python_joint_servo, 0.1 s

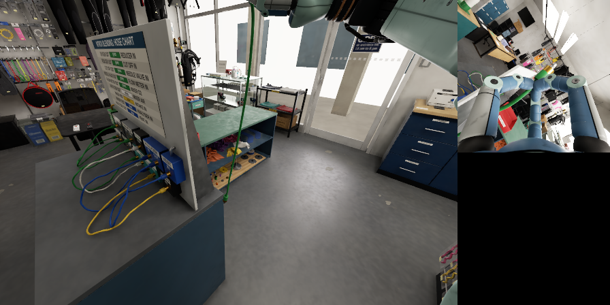R joints 35 -5 72 106 89 -18, 448 33 661, 52 83 17, 68 -53 51, 1, tips 0 -8 133, 7 4 127, -6 8 134. Torso joints 149. Base. Head -17 32. Camera 67 184 562, 81 -25 -52, -30 -95 0
arm.servo_j([0.613, -0.092, 1.265, 1.854, 1.547, -0.308])
arm.gripper.move(0.001)
arm.move_thumb(0.000, -0.008, 0.133)
arm.move_index(0.007, 0.004, 0.127)
arm.move_middle(-0.006, 0.008, 0.134)
torso.move(0.149)
base.move(0.000, 0.000, 0.000)
head.move(-0.303, 0.553)

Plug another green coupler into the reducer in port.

arm.servo_j([0.618, -0.091, 1.263, 1.856, 1.551, -0.306])
arm.gripper.move(0.000)
arm.move_thumb(0.000, 0.006, 0.123)
arm.move_index(-0.001, 0.000, 0.122)
arm.move_middle(0.012, -0.007, 0.117)
base.move(-0.005, 0.009, -0.013)
